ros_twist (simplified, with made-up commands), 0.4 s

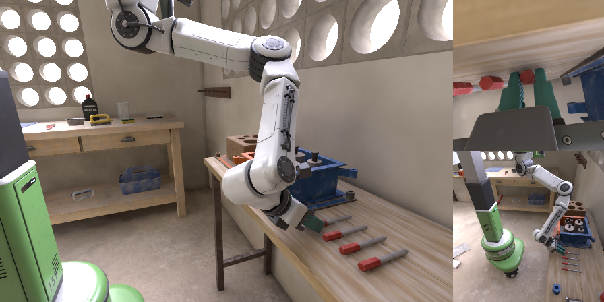R 662 -369 19, 80 0 -60, 1 100 0, 17. Base. Camera 304 -742 335, 34 90 -27, 93 -36 -3

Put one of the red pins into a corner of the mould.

twist: {linear: {x: 0.014, y: 0.024, z: 0.179}, angular: {x: -0.27, y: 0.05, z: 0.17}}
gripper: {position: 0.000}
cmd_vel: {linear: {x: 0.000, y: 0.000}, angular: {z: 0.000}}
